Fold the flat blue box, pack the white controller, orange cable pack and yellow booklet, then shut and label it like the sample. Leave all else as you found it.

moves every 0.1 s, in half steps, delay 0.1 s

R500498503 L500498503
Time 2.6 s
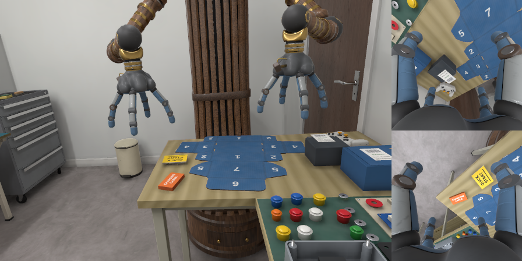C518 R447553471500600500600500499195t500390679i609500679m500609679r391500679e409489568 L581549469500600500400500501195t500610679i610500679m500390679r390500679e647487550

B497498500
B490494498
B481488497
B472482495
B463477494
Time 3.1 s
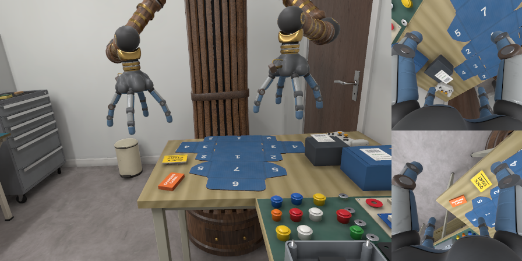C518 R443554476500600501600500499195t500390679i609500679m500609679r391500679e406489573 L577550474500600501400500501195t500610679i610500679m500390679r390500679e644487554

B456473493
B451469492
B448467492
B446466491
B446466491
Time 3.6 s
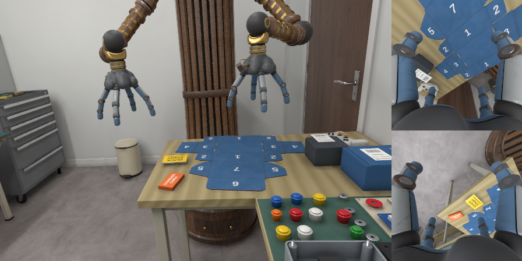C518 R422553507500600500600500496195t500390679i609500679m500609679r391500679e389489602 L555549500500600500400500504195t500610679i610500679m500390679r390500679e626487576

B447467491
B450469492
L504500501 B455472493
B461476494
B469481495
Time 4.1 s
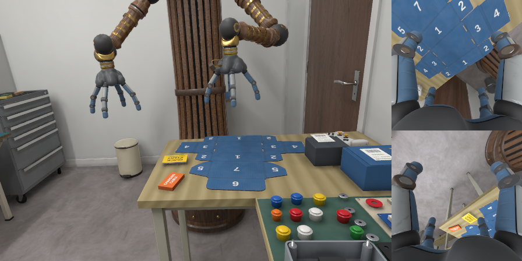C518 R401553538500600500600500493195t500390679i609500679m500609679r391500679e371489635 L534549527500600500400500507195t500610679i610500679m500390679r390500679e607487601

B478486496
B487491497
hold
hold
hold
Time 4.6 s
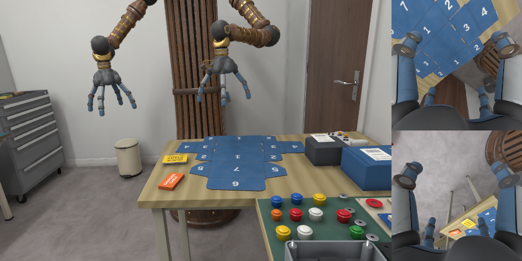C518 R395553548500600500600500492195t500390679i609500679m500609679r391500679e364489647 L528549535500600500400500508195t500610679i610500679m500390679r390500679e600487611

hold
hold
hold
hold
hold
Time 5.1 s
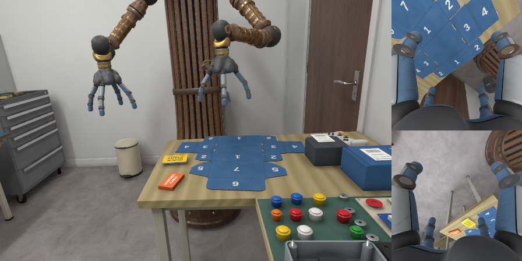C518 R395553548500600500600500492195t500390679i609500679m500609679r391500679e364489648 L528549535500600500400500508195t500610679i610500679m500390679r390500679e600487611

hold
hold
hold
Le512478484
Le522462472
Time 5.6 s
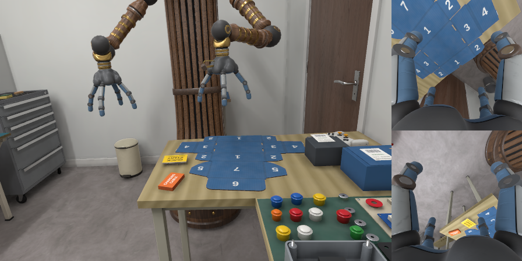C518 R395553547500600500600500492195t500390679i609500679m500609679r391500679e364489647 L528550535500600500400500508195t500610679i610500679m500390679r390500679e600487611

Le523456470
L502498501e521456470
Le519454469
Le516454469
Le515452471
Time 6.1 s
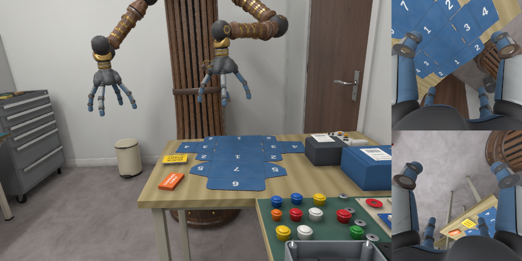C518 R395553547500600500600500492195t500390679i609500679m500609679r391500679e364489648 L528550535501600500400501508195t500610679i610500679m500390679r390500679e607475604

hold
Le501486490
hold
hold
hold
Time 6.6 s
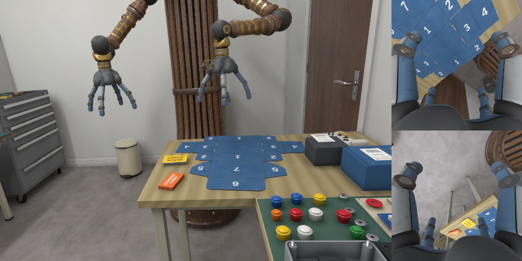C518 R395553547500600500600500492195t500390679i609500679m500609679r391500679e364489648 L528549535500600500400500508195t500610679i610500679m500390679r390500679e609468600

Re489486491
Re473468485
Re463456481
Re462452480
Re466450478
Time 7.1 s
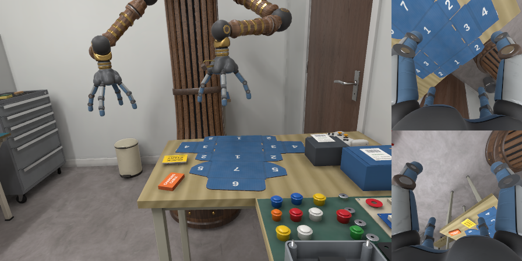C518 R395553547500600500600500492195t500390679i609500679m500609679r391500679e359483646 L528550535500600500400500508195t500610679i610500679m500390679r390500679e609468600

Re469450478
Re470448477
Re473448473
Re476446473
Re480446472
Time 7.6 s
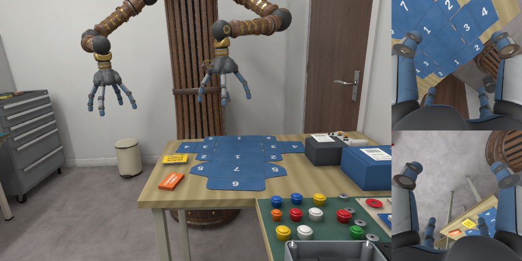C518 R395553547500600500600500492195t500390679i609500679m500609679r391500679e350469641 L528550535500600500400500508195t500610679i610500679m500390679r390500679e609468600

Re481444470
Re484446470
Re488446468
Re491444468
Re495444466
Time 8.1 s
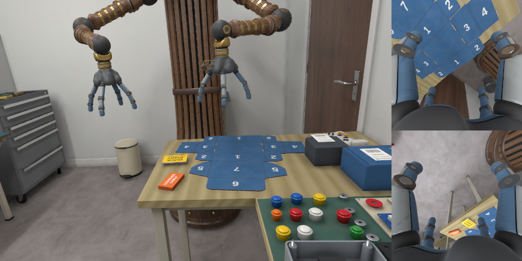C518 R395553548500600500600500492195t500390679i609500679m500609679r391500679e344454634 L528549535500600500400500508195t500610679i610500679m500390679r390500679e609469600

Re498446466
Re500460473
hold
hold
hold
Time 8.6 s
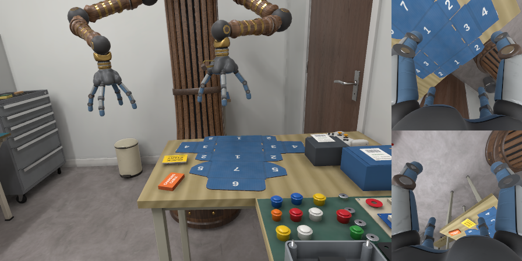C518 R395553547500600500600500492195t500390679i609500679m500609679r391500679e342442629 L528549535500600500400500508195t500610679i610500679m500390679r390500679e609469600

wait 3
R502496501
Re502506494 Le497506495
Re500510494 Le498512493
Re500512494 L503496503e499512492
Re500512494 L502494501e499512492
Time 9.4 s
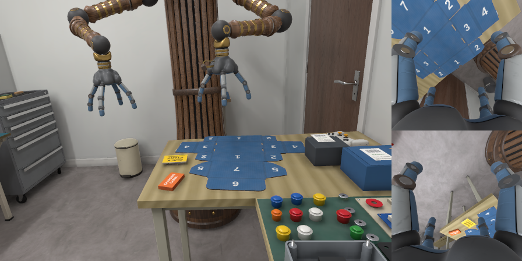C518 R395553547500600500600500492195t500390679i609500679m500609679r391500679e342443629 L528550535500600500400500508195t500610679i610500679m500390679r390500679e610470600

Re498512496 Le498514493
Re498514496 Le499516492
Re498516496 Le501518490
Re498518496 Le501520490
Re498518496 Le499520489
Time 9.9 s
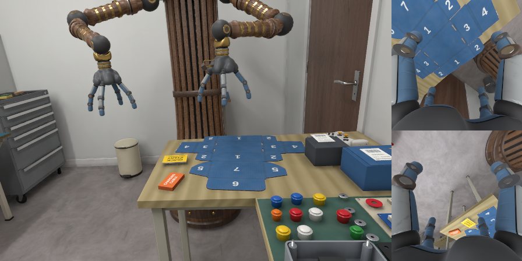C518 R395553547500600500600500492195t500390679i609500679m500609679r391500679e340446629 L528549535500600500400500508195t500610679i610500679m500390679r390500679e611474599

Re497518497 Le499522489
Re497520497 Le499524489
Re498520496 Le499524489
Re498518496 Le499522489
Re498518496 Le499520489
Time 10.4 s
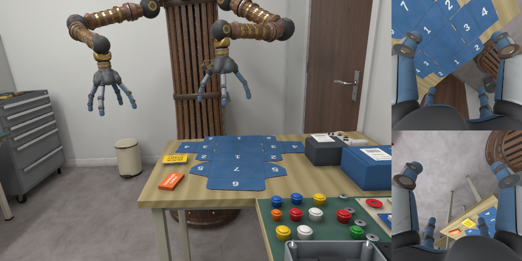C518 R395553548500600500600500492195t500390679i609500679m500609679r391500679e338450630 L528549535500600500400500508195t500610679i610500679m500390679r390500679e613481597

Re498520496 Le499522489
Re498522496 Le498524487
Re498522496 Le498524487
Re498520496 Le498522487
Re498520496 Le498522487
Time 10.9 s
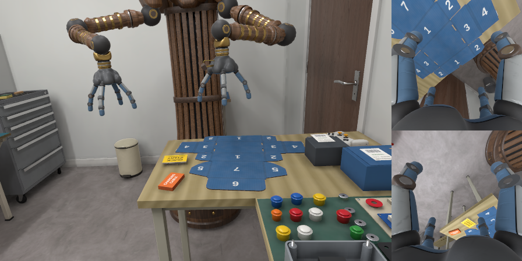C518 R395553547500600500600500492195t500390679i609500679m500609679r391500679e337455630 L528549535500600500400500508195t500610679i610500679m500390679r390500679e614487595

Re498522496 Le498522487
Re501522496 Le498522487
Re501520496 Le496522489
Re501520496 Le496520489
Re501520496 Le496520489
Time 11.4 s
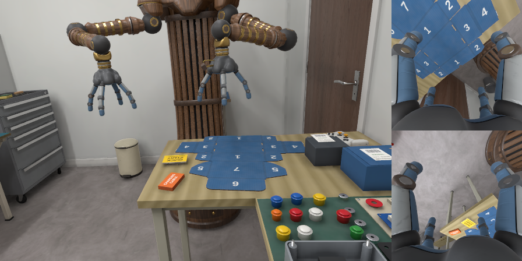C518 R395553547500600500600500492195t500390679i609500679m500609679r391500679e335460631 L528549535500600500400500508195t500610679i610500679m500390679r390500679e614493592

Re501520496 Le496520489
Re501520496 Le496520489
Re502518494 Le496516489
Re502516494 Le497514492
Re502512494 L502500501e495512493
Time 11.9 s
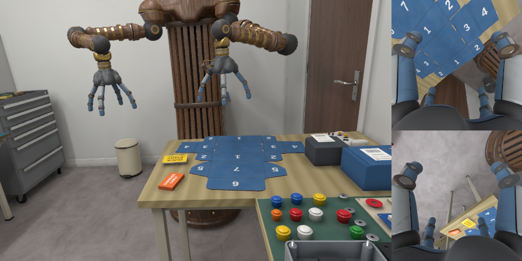C518 R395553547500600500600500492195t500390679i609500679m500609679r391500679e335465632 L528549535500600500400500508195t500610679i610500679m500390679r390500679e615498590

Re502512494 Le497510495
R503500503
Re504508493 Le495506496
R502500501
L502502504
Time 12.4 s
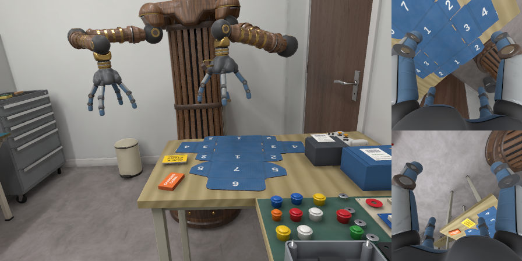C518 R395553548500600500600500492195t500390679i609500679m500609679r391500679e335467632 L528549535500600500400500508195t500610679i610500679m500390679r390500679e615501589

hold
hold
hold
R525504495500506500500t500505500i495500500m500495500r505500500 L507502498500508500500t500494500i494500500m500506500r506500500e507478495
R552508487501512498500t500511500i489500500m500489500r511500500 L512504495499518502500t500489500i489500500m500511500r511500500e517460496
R578510478504518498500t500511500i489500500m500489500r511500500 L521506489499526502500t500489500i488500500m500511500r512500500e516472500
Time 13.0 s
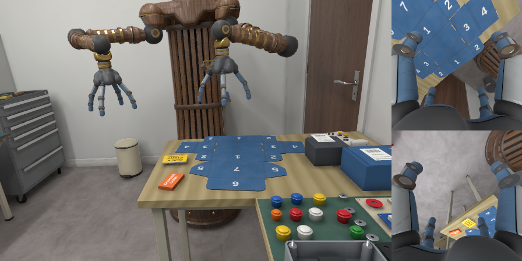C518 R397554547500600500599500490195t500392679i608500679m500608679r392500679e335467630 L528550535500600500401500511195t500608679i608500679m500392679r392500679e615499589

R594512471505522497500t500509500i489500500m500489500r511500500 L526510488500534503500t500491500i489500500m500511500r511500500e515490508
R603516470505524497500t500506500i489500500m500489500r511500500 L526510488500536503500t500494500i489500500m500511500r511500500e513498509
R603516470504526498500t500505500i489500500m500489500r511500500 L526510488499536504500t500495500i489500500m500511500r511500500e513498509
R601516469503526497500t500506500i489500500m500489500r511500500 L526510488500536503500t500494500i490500500m500511500r510500500
R600514471503524497500t500507500i489500500m500489500r511500500e565522435 L526508488499536502500t500493500i496500500m500504500r504500500
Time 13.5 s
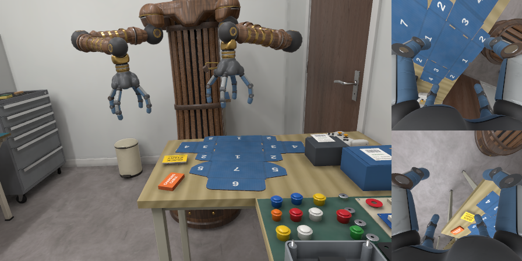C518 R422558539503600505595499469162t500407679i589500679m500589679r411500679e349472612 L534553531498600500409498541162t500593679i588500679m500411679r411500679e621495591

R600516471503524497500t500508500i489500500m500489500r511500500e569516436 L523508489497536503500t500492500i496500500m500504500r504500500
R600516471504524495500t500508500i489500500m500489500r511500500e575524438 L523510489499536502500t500501500i495500500m500505500r505500500
R600516471504524495500t500509500i489500500m500489500r511500500e576524444 L523510489499536502500t500492500i480500499m500520499r520500499
R600516471503524497500t500509500i488500500m500488500r512500500 L522510487500536503500t500498500i500500499m500500499r500500499
R599516472503524497500t500509500i488500500m500488500r512500500 L523510489500536503500t500497500i505500500m500494500r495500500
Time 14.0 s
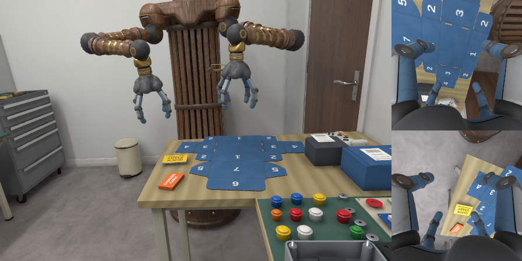C518 R450562531507599508585498447132t500420679i572500679m500572679r428500679e368477595 L541555527496600500429497570141t500585679i576500679m500424679r424500679e624494594

R599514469503524497500t500509500i488500500m500488500r512500500e584524456 L523508489499536502500
R599514469503524497500t500510500i488500500m500488500r512500500e587518459 L523510489499536502500i504500500r496500500
R599516472504524495500t500512500i487500500m500487500r513500500e587520464 L523510489499536502500m500499500
R599520472502526494500t500512500i494500500m500494500r506500500e590522467 L522508490497536503500
R594526471501524496500t500513500i495500500m500495500r505500500e594526471 L521508489497536503500
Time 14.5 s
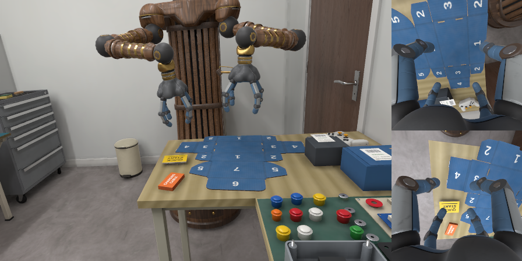C518 R479567522512599511570500428098t500436679i553500679m500553679r447500679e392483583 L548559524494600502458496591144t500582679i581500679m500418679r419500679e626493596

R579548476501520498500i498500499m500498499r502500499e588536481 L522510487499536502500
R561572482500516497500t500507498i487500497m500487497r513500497e576546489 L522508487499536502500
R533590489500510497500t500503500i499500500m500499500r501500500e555552501 L522508487499534502500
R510596498t500504499i496500499m500496499r503500499e540556506 L521508489499534502500
R499584502t500502500i505500501m500505501r495500501e526546510 L521508489499536502500
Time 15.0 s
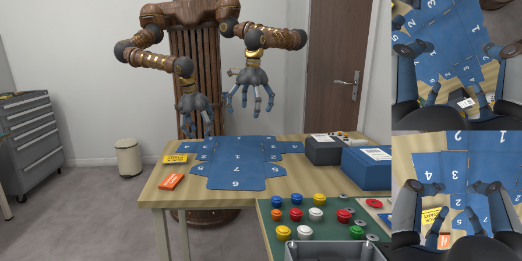C518 R499584516515598512556501417073t500450678i543500678m500543678r457500678e413493579 L554562520492600503492496600144t500582679i582500679m500418679r418500679e628493597

R496562502i503500501m500503501 L521508489499536502500
R496530502t500500501r497500501 L523508489499536502500
R497508503 L523510489499536502500
R497498503 L522508487499536502500e490510494
L521508489499536502500
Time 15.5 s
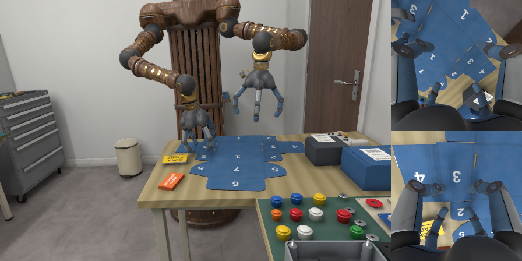C518 R499598516516598511556501417075t500452679i547500679m500547679r452500679e417500580 L561565516492600505528497596144t500582679i582500679m500418679r418500679e628493597

L521508489499536502500
L522510487499536502500
L522510487499536502500
L521510489499536502500
L521512489499536502500e488494487
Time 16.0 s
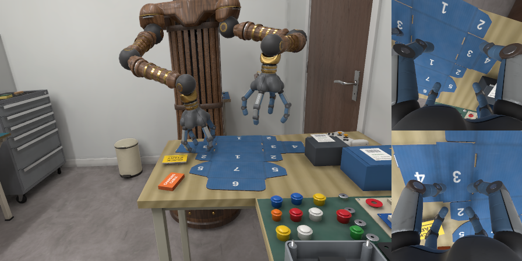C518 R499598516516598511556500417075t500452679i547500679m500547679r452500679e417500580 L568568512492599508560499580144t500582679i582500679m500418679r418500679e627494597

L521520489499534502500
L519542490497530500500
L514568493498524499500
L505588497498512499500e474540493
L500594500498504499500e473544495
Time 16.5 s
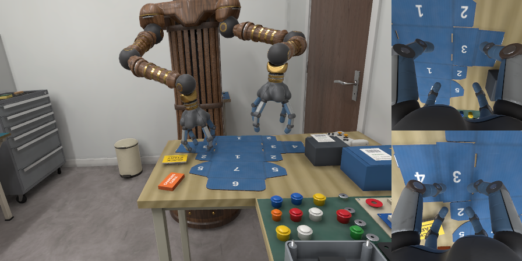C518 R499598516516598511556500417075t500452679i547500679m500547679r452500679e417500580 L573579509493599510581500559144t500582679i582500679m500418679r418500679e625497596

L500580503e474540496
L499558504e478530494
L497528503
L497506503
hold
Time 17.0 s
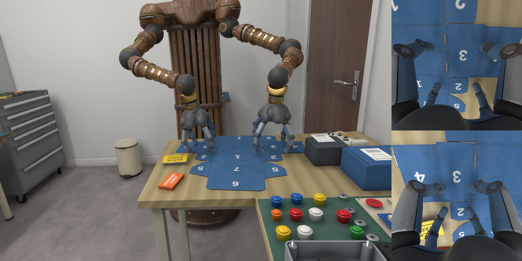C518 R499598516516598511556500417075t500452679i547500679m500547679r452500679e417500580 L574598508494599510582500557144t500582679i582500679m500418679r418500679e620505595

hold
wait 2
L497496503
R498496506 L496496505
L496496505
hold
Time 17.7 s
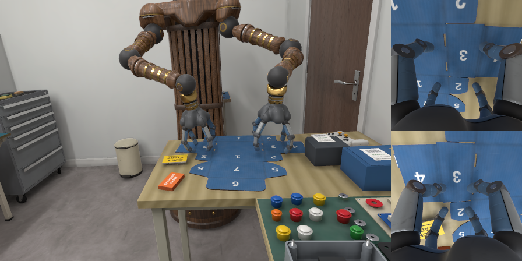C518 R499598516516598511556500417075t500452679i547500679m500547679r452500679e416500580 L574598509494599509582500557144t500582679i582500679m500418679r418500679e621505596

hold
R499512502 L496510502
R500522500 L493522502
R506520505 L489520509
R512510511 L490510518
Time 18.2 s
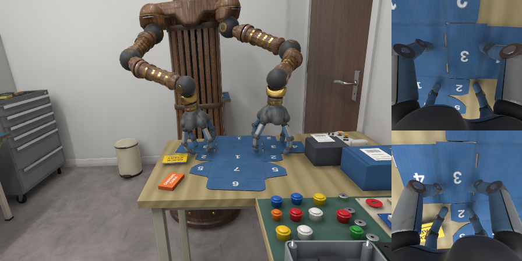C518 R499600516516598511556501417075t500452679i547500679m500547679r453500678e417501581 L573600509494599509582500557144t500582679i582500679m500418679r419501678e620507596

R511510518 L494510522
R508508521r498501502 L499508526r505499502
R506508527501498498500r497500502 L502506531505498504500r507500502
R505508531503496497500 L504506538506496505500r510502502
R505508534503496497500r496497503e492508503 L506506542507494504500r511503502e514508517
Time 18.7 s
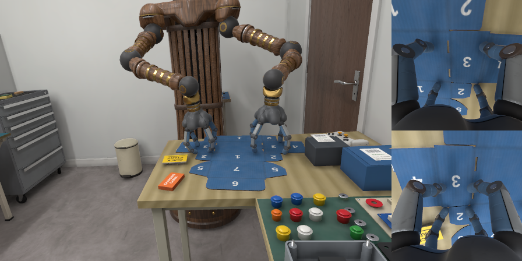C518 R501601519514598510556500417075t500452679i547500679m500547679r454503677e417502581 L572601513495600506582501557144t500582679i582500679m500418679r411497678e624508600

R507508535503496497500r496496503e492506503 L506506545r512504502e514506517
R507508535503496497500r496495503 L506508542507494504500r512505502e513508519
R505508534504496495500 L504508541r512505501
R503508530r496494503 L504508535507496504500r512505501
R503510524505498497500 L502508528507496504500r511505501
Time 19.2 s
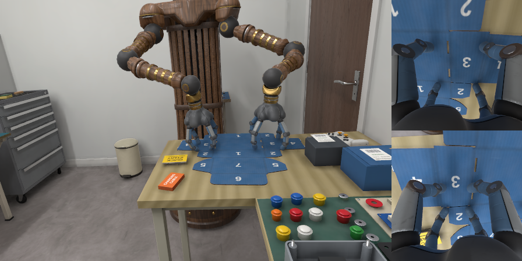C518 R502600526514599510560499420075t500452679i547500679m500547679r453502678e413501581 L574600523494600506580501560144t500582679i582500679m500418679r417498679e630509607

R501510517r495494503 L500508518
hold
hold
Rr495494503 L499508507r506503501
R499510507
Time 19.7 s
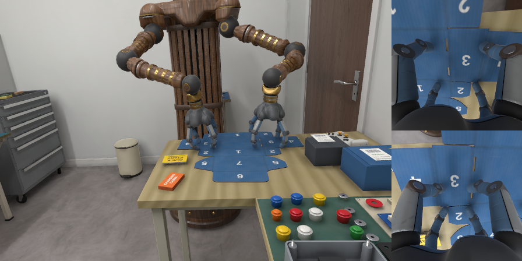C518 R503600529514598510561500421075t500452679i547500679m500547679r453500679e412501582 L574600526494600506579501561144t500582679i582500679m500418679r421501679e632509609

Rr494496503
R499506507503500497500r493496503 L499502504r504502501
R497490503r492497503 L500486500r503502501
R496476502r492498503 L497472492504498501500
R504472511496502499500r494500501 L479474476498500499500r498499500
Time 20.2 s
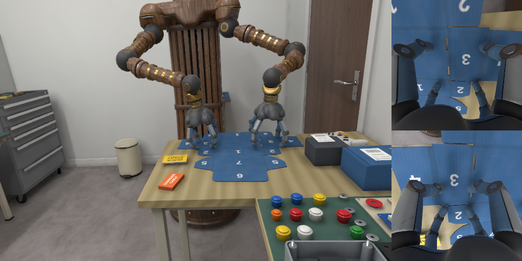C518 R503600529514598511561500421075t500452679i547500679m500547679r452497680e412501582 L574600526493600507579501561144t500582679i582500679m500418679r423502679e632509609

R516476527486502504500r503503498 L457488465495500496500r495498500
R532486549479500508500r505504498e501476493 L440502453491500492500r495498499e447494443
R544494562474500509500r505503498e514476491 L437512448488500492500e442494442
R551496569470502511500e528480490 L454518462491500495500e450506459
R553496570468502512500e542486489 L473522479494500498500r499499500
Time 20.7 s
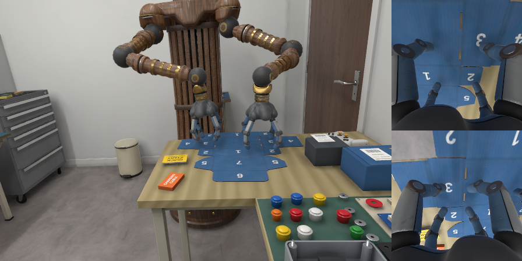C518 R509595537510599496561491421075t500452679i547500679m500547679r451500679e410496580 L563598515498600503579500562144t500582679i582500679m500418679r419501679e622507598

R553496570468500512500e556492488 L490524494
R552498572470500511500e567500490 L497524500498500499500
R550500573471502512500e579504492
R549504575471502512500e588512497 L500520503
R541508581478500510500e581516502 Lt500500499i500500501
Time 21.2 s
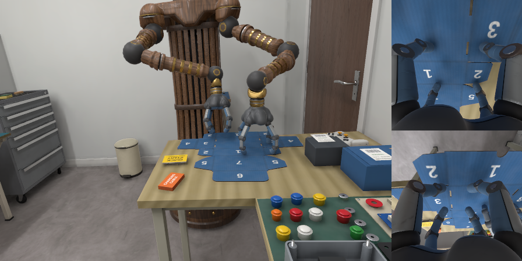C518 R523594556499594466561474425075t500452679i547500679m500547679r452500679e426493578 L560602511500600500579500562144t500582679i582500678m500418679r419501678e618509595

R530510582486500507500e564518506
R517510568e542520507 Lr498498501
R508508549497500500500e522516506
R502504525500500500500
Lm499500500
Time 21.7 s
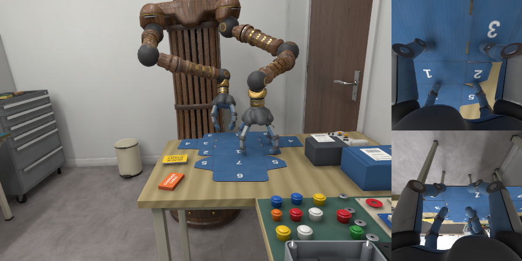C518 R530596575494589454562467429075t500452679i547500679m500547679r452500679e441498579 L560602511499600500579501562144t500582678i582500678m501418679r420501678e618508595

Lr497497502
Li499499502
Lt500500501m498499501r496497502
Lm500499500
R498500499 Li498499501r495497501
Lm501500500
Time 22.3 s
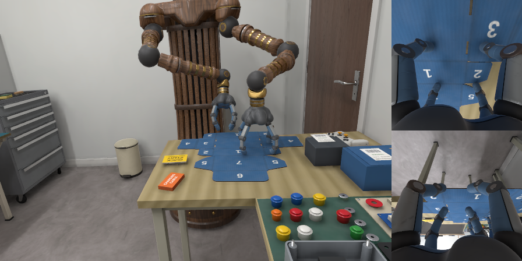C518 R530597576494589455562468429075t500452679i547500679m500547679r452500679e441498579 L560601511500600500579500562144t500582679i582500679m499418679r420501679e618508595

hold
Lr494496501
hold
Lm500501500r494496500
L499526504
L499530504r493496500
L499532504
hold
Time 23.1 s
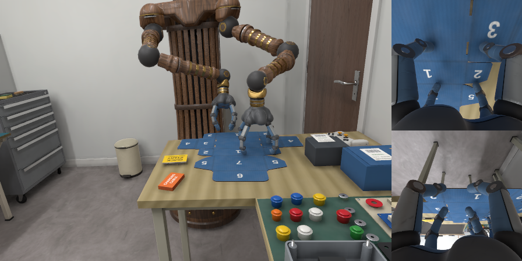C518 R530597576494589455562468429075t500452679i547500679m500547679r452500679e441498579 L560601511500600500578500562145t500582679i582500679m500418679r419501679e618509595

hold
L499538504
L499542504t500500499r493495501
L499544504
Lr492495501
Li498498502
